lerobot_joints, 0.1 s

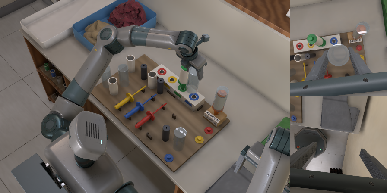R joints 5 133 22 93 -42 109 -162, 379 -469 477, 0 0 -100, 0 -100 0, 128. L joints 117 16 -85 82 -85 98 -114, 673 35 352, 34 0 -94, 0 -100 0, 57. Torso joints 588. Base. Camera -145 -535 1461, 41 45 -80, 74 -67 0
{"right_j1.pos": 5.1, "right_j2.pos": 133.1, "right_j3.pos": 22.3, "right_j4.pos": 93.1, "right_j5.pos": -42.4, "right_j6.pos": 108.8, "right_j7.pos": -161.6, "right_grip.pos": 100, "left_j1.pos": 116.5, "left_j2.pos": 16.3, "left_j3.pos": -84.6, "left_j4.pos": 81.8, "left_j5.pos": -84.7, "left_j6.pos": 98.0, "left_j7.pos": -113.7, "left_grip.pos": 44, "t1.pos": 588.5, "forward.pos": 0.0, "left.pos": 0.0, "turn_left.pos": 0.0}

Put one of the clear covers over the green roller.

{"right_j1.pos": 5.1, "right_j2.pos": 133.1, "right_j3.pos": 22.3, "right_j4.pos": 93.0, "right_j5.pos": -42.4, "right_j6.pos": 108.8, "right_j7.pos": -161.7, "right_grip.pos": 100, "left_j1.pos": 117.6, "left_j2.pos": 18.4, "left_j3.pos": -84.4, "left_j4.pos": 74.2, "left_j5.pos": -85.3, "left_j6.pos": 99.5, "left_j7.pos": -123.4, "left_grip.pos": 42, "t1.pos": 588.4, "forward.pos": 0.0, "left.pos": 0.0, "turn_left.pos": 0.0}
